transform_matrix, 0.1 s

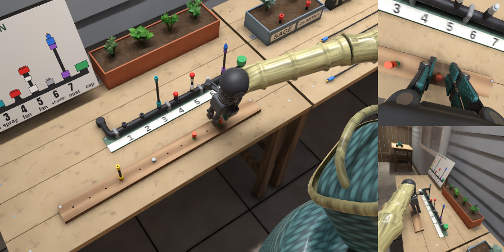R 669 -88 53, 26 3 -97, 13 -99 0, 32. Camera -13 351 1159, 51 -25 -82, -44 -90 0
matrix: 0.958 0.127 0.256 0.669 0.124 -0.992 0.030 -0.088 0.258 0.003 -0.966 0.053; gripper: 0.032

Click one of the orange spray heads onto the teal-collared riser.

matrix: 0.958 0.127 0.256 0.669 0.123 -0.992 0.030 -0.089 0.258 0.003 -0.966 0.047
